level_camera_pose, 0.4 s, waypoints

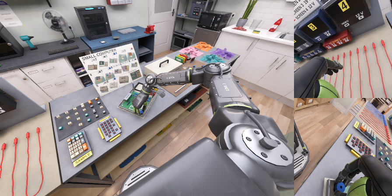R -39 534 361, 1 100 -1, -76 0 -65, 12, tips 16 30 124, 24 57 125, 6 58 126, -10 42 56, -22 41 51. L -568 351 -11, 1 100 0, 89 -1 -46, 96, tips 15 12 123, 21 -106 124, 4 -106 125, -13 -107 122, -28 -104 102. Base. Head -28 48. Camera 571, 0 74 67, 100 0 0
R490634340501600499424500435012t500500500i500500500m500500500r500500500l500500500 L358588247501600500589499454096t500500500i500500500m500500500r500500500l500500500 B500500500 E500500

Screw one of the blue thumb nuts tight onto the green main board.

R490633341500600500410500457000t499515495i498492496m500489495r500501499l500500499 L358588247500600500589500454096
